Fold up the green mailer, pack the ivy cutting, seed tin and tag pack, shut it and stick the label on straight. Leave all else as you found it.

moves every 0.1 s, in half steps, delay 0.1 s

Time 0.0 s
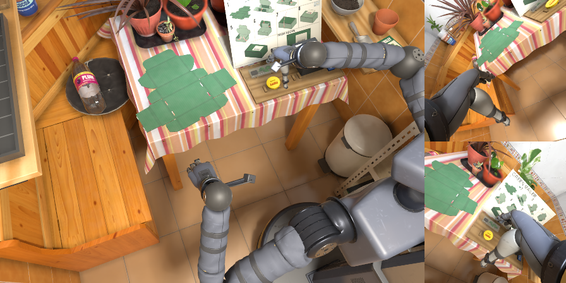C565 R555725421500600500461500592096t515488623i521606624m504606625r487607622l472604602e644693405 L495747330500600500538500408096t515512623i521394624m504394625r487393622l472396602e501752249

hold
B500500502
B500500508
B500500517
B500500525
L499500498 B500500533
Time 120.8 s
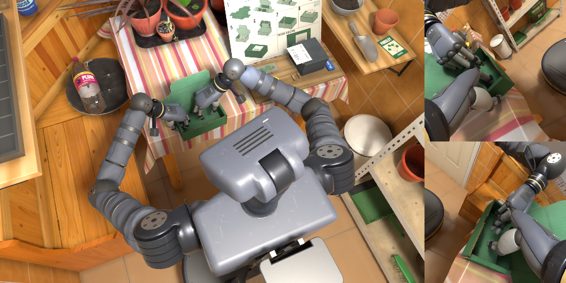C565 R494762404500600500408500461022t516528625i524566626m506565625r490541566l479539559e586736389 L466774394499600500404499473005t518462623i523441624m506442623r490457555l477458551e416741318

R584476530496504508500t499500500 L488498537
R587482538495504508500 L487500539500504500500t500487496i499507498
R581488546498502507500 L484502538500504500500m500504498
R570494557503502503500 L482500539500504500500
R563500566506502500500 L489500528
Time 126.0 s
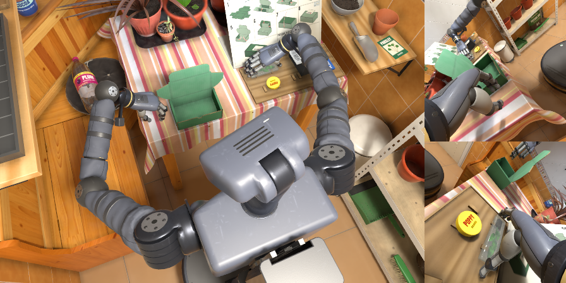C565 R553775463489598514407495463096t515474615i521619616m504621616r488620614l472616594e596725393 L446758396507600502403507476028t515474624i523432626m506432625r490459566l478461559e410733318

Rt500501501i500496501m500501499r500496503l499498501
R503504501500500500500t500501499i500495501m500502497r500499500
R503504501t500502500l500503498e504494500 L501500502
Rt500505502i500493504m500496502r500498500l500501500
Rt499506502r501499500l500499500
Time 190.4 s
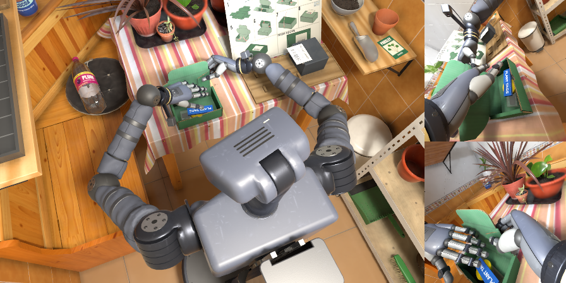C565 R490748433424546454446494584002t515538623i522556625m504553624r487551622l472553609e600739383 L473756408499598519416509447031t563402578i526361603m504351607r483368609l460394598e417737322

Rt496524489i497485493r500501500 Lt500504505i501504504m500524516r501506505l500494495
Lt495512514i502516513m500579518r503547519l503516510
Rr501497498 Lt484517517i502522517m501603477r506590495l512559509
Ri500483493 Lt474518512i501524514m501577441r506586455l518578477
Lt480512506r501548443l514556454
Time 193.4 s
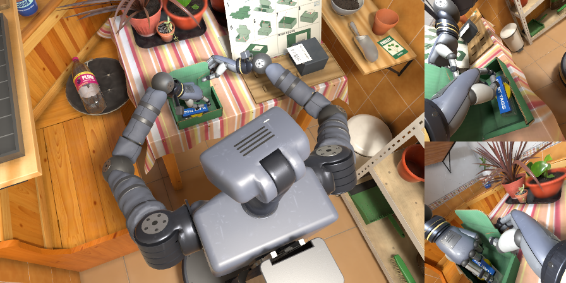C565 R490748433424546454446494584002t516538623i523556625m505553624r488550621l472553609e600739383 L479765411491600502409493459000t533422595i529390621m505459564r490463559l478462555e427734335

L426448455507490480500
L410472448510486471500
L403484447511484466500
L408492453513480465500
L419504466518472468500
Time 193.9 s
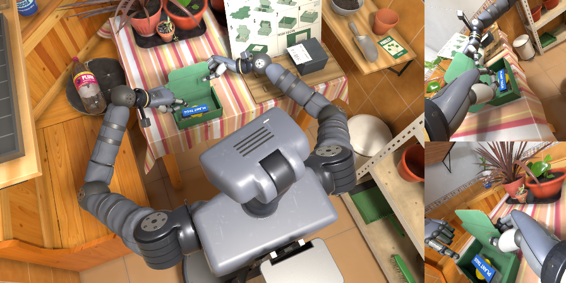C565 R490748433424546454446494584002t516538623i523556625m505553624r488550621l472553609e600739383 L458753399513598511416517449000t533422595i529390621m505459564r490463559l478462555e411736316

L431514481522464473500
L446520493524454478500
L456526502525448482500
L460530507527446481500
L460530507527448481500
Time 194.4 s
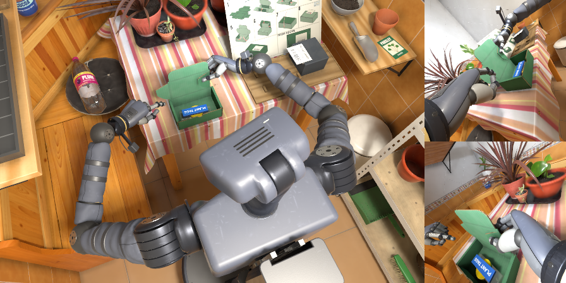C565 R490748433424546454446494584002t516538623i523556625m505553624r488550621l472553609e600739383 L442757396524588541448548429000t533422595i529390621m505459564r490463559l478462555e407745287

L462528508525448482500
L471524507520458486500
Rt494524489i497483493m500492495 L484514504512478493500
L495506504506492498500
hold
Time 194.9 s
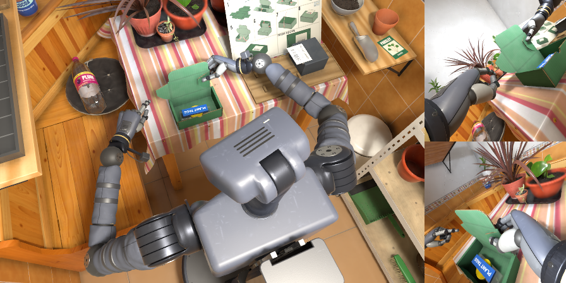C565 R490748433424546454446494584001t515538623i520556625m504553623r488551621l472553609e600739383 L434762398516575564481566427000t533422595i529390621m505459564r490463559l478462555e416755273

hold
Ri501482492m501491495
hold
R500514500 L501502519
R498516501500500496500i495485493m500493496 L500504558
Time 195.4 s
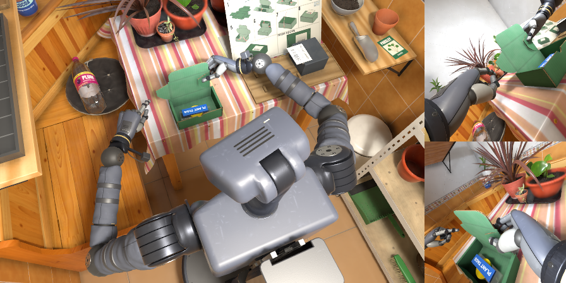C565 R490748433424546454446494584002t516537624i525555625m505553623r488550621l472553609e600739383 L434762399516575564482566427000t533422595i529390621m505459564r490463559l478462555e417755273

R498522501502500495500 L505504571
R498528501502500495500 L521502545500498500500
R499532498500498494500t503526487m500495498r500497499 L531502514
R500532496 L528500496
L522502490
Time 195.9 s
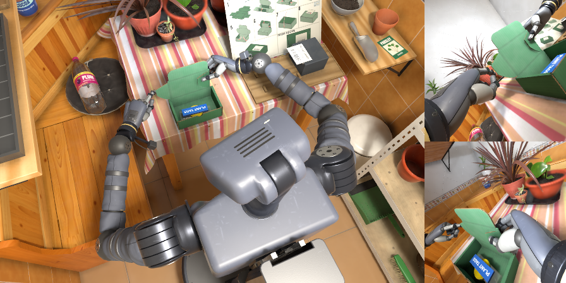C565 R490748433425548455446494584001t519540623i520557625m505554624r488550621l472553609e599738384 L439762409516575564482566427000t533422595i529390621m505459564r490463559l478462555e421759284

L521502488
L525502486
L527502486498502501500
L530502489
L533504490i506499500
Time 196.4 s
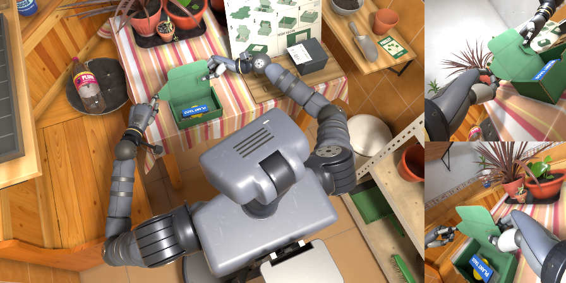C565 R490749434425549455446493584000t521541622i520558625m505554624r488550621l472553609e599738384 L444762405516575565484566427000t533422595i524392622m505459564r490463559l478462555e425762281

R500526494 L533502490497506503500i507498500
L525498493493510505500
R498524494499500496500 L519494495491512504500i504499499
R500520494502500499500 L518492497493514503500i503498499
R500514489507498502500 L518494497493516503500i503498499
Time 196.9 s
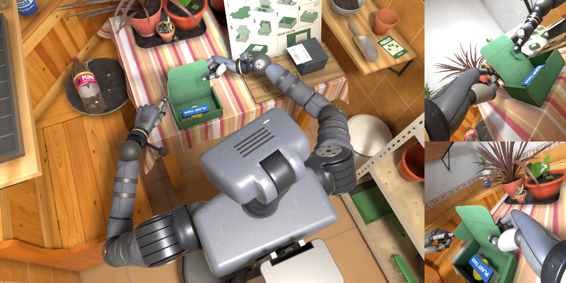C565 R490749434425548456446492584000t521541622i520558626m505554624r488550621l472553609e600739383 L451761402519578560477563426000t533422595i529391622m505459564r490463559l478462555e426762280

R501510487510498505500 L515494499491516504500i502498499
R501506487508500505500 L511494500493514503500i502498499
L507496502494508502500
L503498501498504501500i501498499
hold
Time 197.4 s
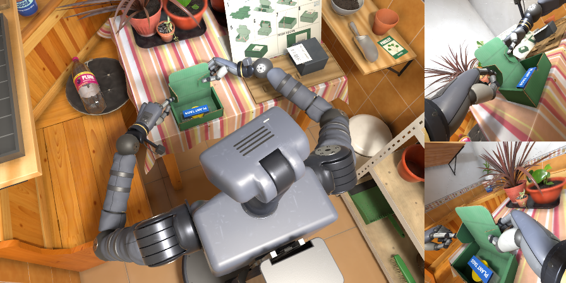C565 R491749432423548459446484583000t521541622i520558626m505554624r487550621l472553609e602741381 L454760401523582553468558425000t533422595i530391622m505459564r490463559l478462555e420758284

Li500498499
hold
Li500497499
R499510496
R499516496 Li499497499
R499518492507500502500 L501500497498502501500
R503520484519500506500 L504498492494506502500
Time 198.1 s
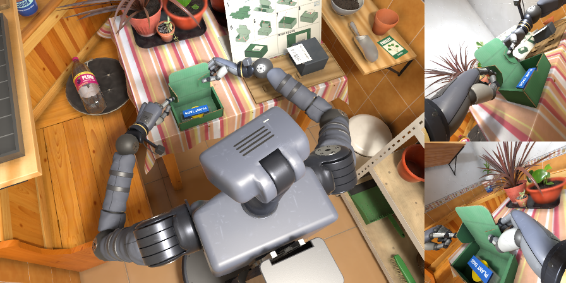C565 R491749432423548459446484583000t521541622i520558626m505554624r487550621l472553609e602741381 L454759401523581553467558425000t533422595i530390621m505459564r490463559l478462555e420757284

R506522476527498509500 L505496490491512504500
R505524474529498510500t498522490r500498499 L502500489489516506500
R505524474532498511500 L498504490491518505500
R504524477532498511500 L499508492491518505500
R504526477529500510500 L497512493491518505500
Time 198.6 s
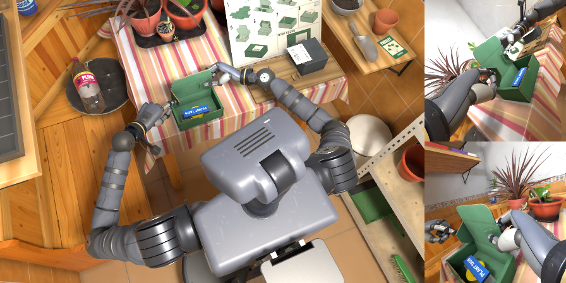C565 R493750428417549472449457575000t521542622i520559626m505555624r487550621l472553609e604749372 L455759398526586545457551426000t533422595i528390621m505459564r490463559l478462555e414753285

R504526477529500510500 L498514494491518505500i501499499
R504526477531498510500e483542449 L498516494491518505500
R502528478532498511500e477542449 L499516496493514505500
R503528480532500511500 L499520496494508502500i501499500
R503528480532500511500 L500522496496504501500i501500500
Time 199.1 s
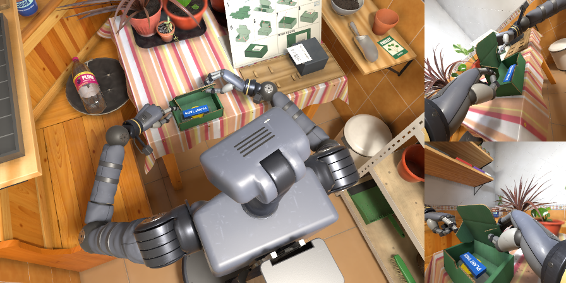C565 R495752423412545486456431557000t521543622i520559626m505555624r487550621l472553609e600760359 L454763395527590534443543431000t533422595i528390621m505459564r490463559l478462555e411749289

R502526482530500512500 L502524495i501499500
R502526482529500510500 L503524497
R501524487524500508500 L501518497
R497516493512500504500 L499510498
L500504500
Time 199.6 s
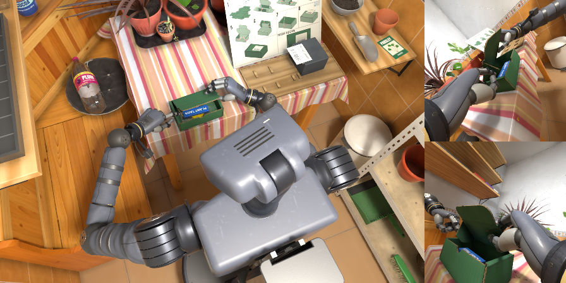C565 R496756419407537499465413535000t521542622i520559626m505555624r487551621l472553609e591768348 L455769393527591532441542431000t533422595i529391622m505459564r490463559l478462555e412751287

R497510497
Li500498499
hold
R496508500t499521490i500481492m500492496
Li500497499
hold
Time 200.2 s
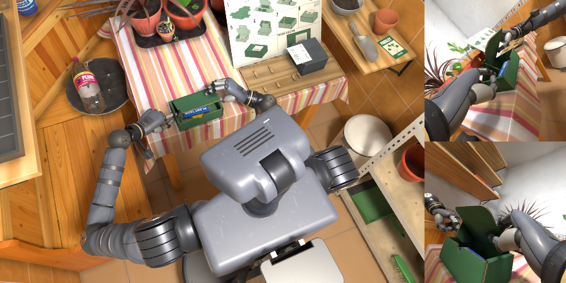C565 R496756419407536500466412534000t521542622i521559626m504555624r487551622l472553609e590769347 L455769393527591532441542431000t533422595i529391621m505459564r490463559l478462555e412751287

L499498503
hold
L500498500
L500500500
hold
L496498500
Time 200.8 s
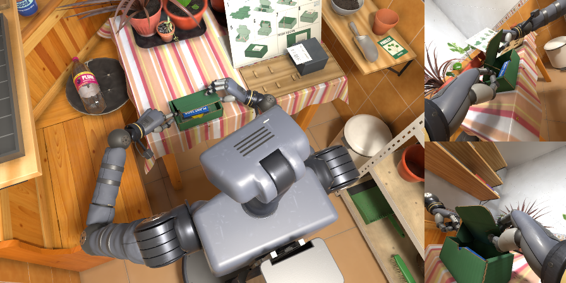C565 R496756419407536500466412534000t521542622i522559626m504555624r487551622l472553609e590769347 L455769393527591532441542431000t533422595i529390621m505459564r490463559l478462555e412751287

L473478485
L448452468500498500500
L464430462493498505500
L500414466486500509500i500501500
L522408473483500513500i500502501
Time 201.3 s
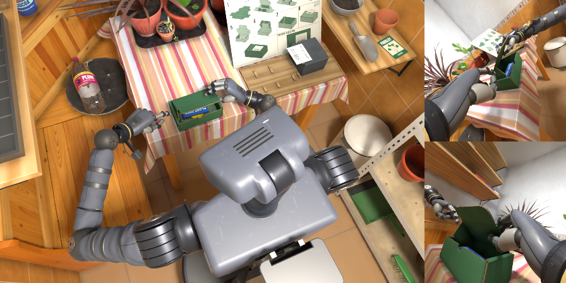C565 R496757418407536500466412534000t521542622i522559626m504555624r487551622l472553609e590769347 L448757387525592530441538429000t533422595i529388621m505459564r490463559l478462555e406745283

L531412480482500515500
L546434504487500511500
L563462532489500506500
L577482552491500505500
Rt500522489i498481492r501496498 L584492558495500504500
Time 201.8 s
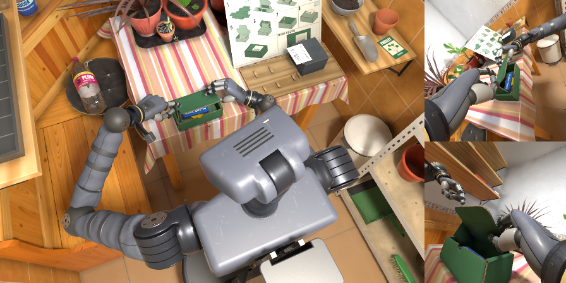C565 R496757418407536500466412534000t521542622i522559626m504555624r487551622l472553609e590769347 L460739387515597518438523425000t533422595i529390622m505459564r490463559l478462555e403736298

L588504546
L585512528
L559510514500500500500
L526506505
hold
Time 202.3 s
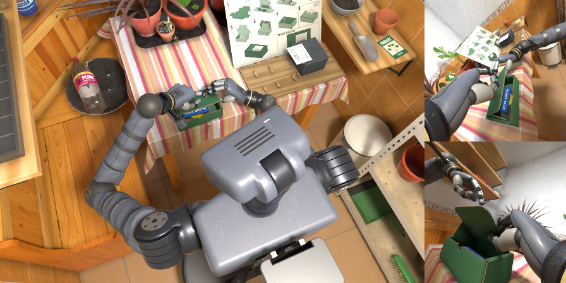C565 R496757418407536499466412534000t521542622i522559626m504555624r487551621l472553609e590769347 L480740396513598516438520425000t533422595i529390622m505459564r490463559l478462555e414738318

L500502500
hold
hold
R498506501492500496500 L506524481
R498504501485500493500 L511548462
R498504501481500490500 L511554466505496496500
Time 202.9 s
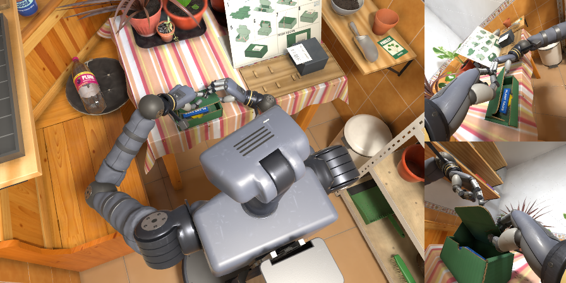C565 R496757418407537499465413535000t521542622i522558626m504555624r487551621l472553609e590768347 L481743394513598516438521425000t533422595i529390622m505459564r490463559l478462555e414740317

R499504503479500491500 L507546480510492492500
R499504503478500491500t500525488i498484493r502494497 L507544489512490491500
R499502503478500493500 L506542493510490492500
R499500503485500495500t503528487i498488495m500493497 L503530497507494495500i500503501
Ri499491496r501492496 L500518500i499504501
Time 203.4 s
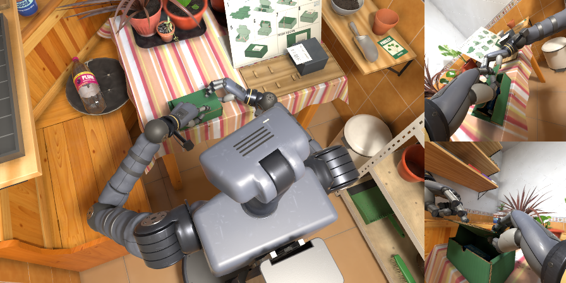C565 R496757418410543491459424550003t519536624i521553624m504555624r487555622l472553609e597765351 L484754389519595525445532423000t533422595i529387620m505459564r490463559l478462555e415749302

L499510503499498503500i499505502
Rt505530485i500493497m501494497r501492497 Li499506502
hold
Li499506502
Rt506531485i499492497l499500500
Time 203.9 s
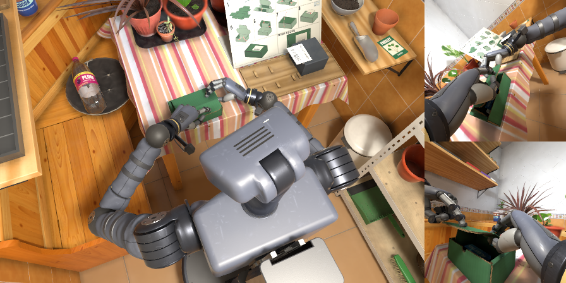C565 R496757419411544490458425551003t519536624i521553624m504555624r487555622l472553610e597765352 L484756389519594528446534423000t533422595i530388620m505459564r490463559l478462555e416751300

Rr501492496
R499496498 Li498506503
R501494497m500493497l501499499
R502494495 L498506501i498507503
Rt507531484
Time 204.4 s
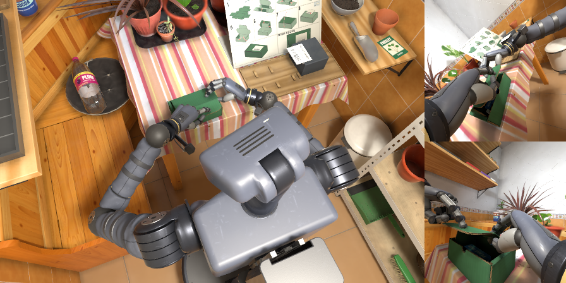C565 R496757418411544490458425551003t519536624i521553624m505555624r487555622l472553609e598765352 L484756389519594528446534423000t533422595i529389621m505459564r490463559l478462555e416751300

R499496498r502493497 Li498506502
hold
hold
Rr501495498 Li499504501
hold
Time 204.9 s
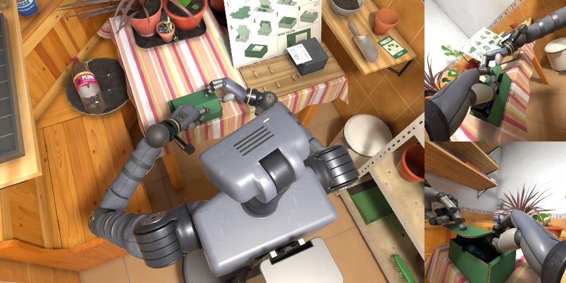C565 R496757418411544490458425551003t520537624i521554625m504555624r488555621l473552609e598765351 L484756389519594528446534423000t533422595i529392622m505459564r490463559l478462555e416751300

Li499503501
R502498499497500499500 L499506503
R501498502490500497500 L498524505505496496500i499503501
R497498503483502494500e526480524 L496546508512490491500
R497498503479502491500t507531484i499492497r500495498 L496552512517484489500i499502501
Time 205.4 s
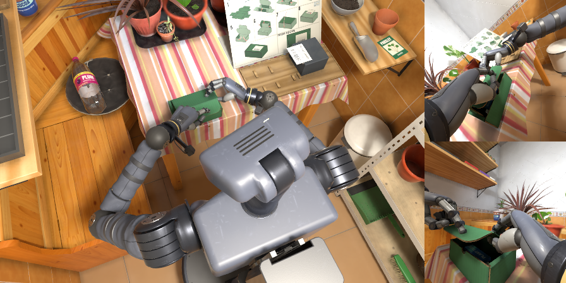C565 R496757418411545489457428554003t520537624i521554625m504555625r488555621l473552609e599764352 L484759390521593531449538423000t533422595i529392622m505459564r490463559l478462555e416752298

R499498503480500493500 L497548516520482490500
L499540520520480490500
L498532524518478491500
L496522518511484496500
Rt509531484i500492497r501493497 L495514510504492500500i497504502
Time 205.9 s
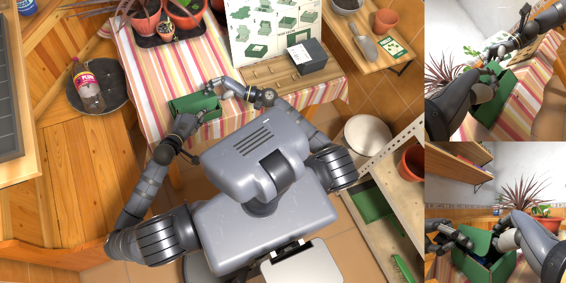C565 R495755419413546485455434560003t519538624i520555625m504556625r487556622l472553609e603760357 L484768394524582551466557425000t533422595i530391622m505459564r490463559l478462555e426762285

Li497503501
L498504505i497502501
hold
Ri499490496m500491496 Li497501500
hold
R500508496503500497500 L495500508498502501500i497500500
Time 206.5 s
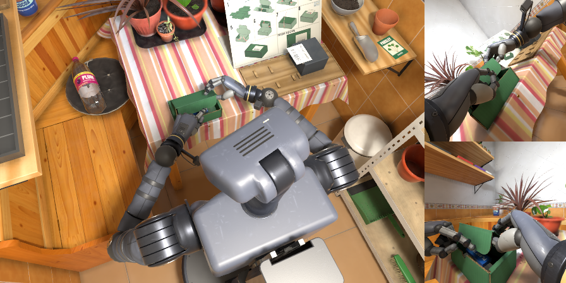C565 R495755419413546485455434560003t520538623i520555625m504556625r488556622l473553609e603760357 L484768395523581553467558426000t533422595i529392622m505459564r490463559l478462555e429764283

R500508494509502496500 L489498515498506501500
R500510494515502494500 L486500514498506501500i498499500
R502512493521500494500 L493504509i499498499
R501514491529498491500 L496506506
R501514491534496489500t507528484m501490495r500497499 L499506503i498496498
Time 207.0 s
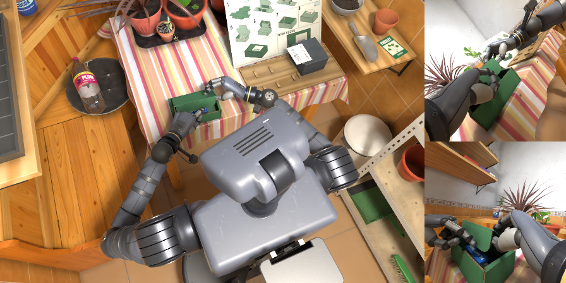C565 R495756418414550492454428552002t521540623i520557625m504556625r488554621l473553609e603761355 L482768397525582552464558427000t533422595i528394623m505459564r490463559l478462555e424761286

R501514491538494488500 L500504500
R501516491543492488500i500486495 L501502497
R501516491543490488500 L500502496i499494498
R501518491540490487500t504525486i500484494 L502502493
R499518492532490488500 L502500493i500494498
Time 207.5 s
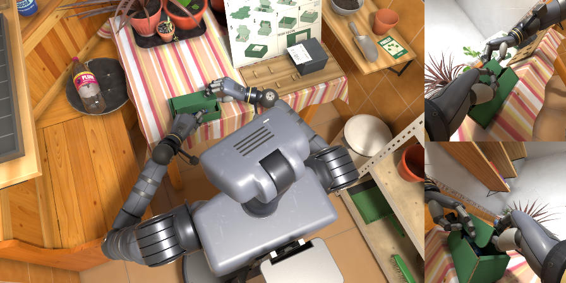C565 R496757417418557508445419520000t524542622i519559626m505555624r488551620l473553609e600763354 L483770395525582552464557427000t533422595i527393622m505459564r490463559l478462555e425761285

R500516494524492489500 L502500495i500496499
R500516496514494493500t501525486m500493496 L501500497i500496499
Li500496499
L499500503
R499512498500500496500
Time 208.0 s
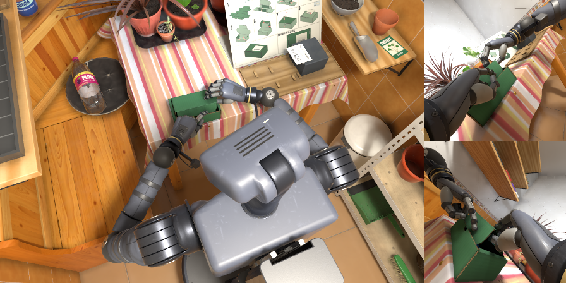C565 R496758416420559515441419500000t525542622i518559626m504554624r488551620l473553609e600763354 L484770393525582552464557427000t533422595i529390622m505459564r490463559l478462555e425762283

Rt500525486m500494497 Li499496498
hold
Rt499525486i502484494
R499514498503500497500 L492498507499508498500i499497499
R501516497507500497500 L485498512499518498500
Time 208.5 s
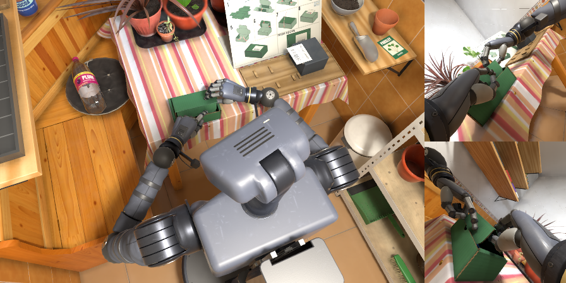C565 R496758416420558516441419499000t525542622i519560626m504553623r488551620l473553609e600763354 L484770393526582551463557427000t533422595i529389621m505459564r490463559l478462555e425762282

R500518496508498499500t497525487 L483498511500514500500
R500518494508498499500 L489498504
R500516496 Li497498499
R501514497503498497500
L497498503
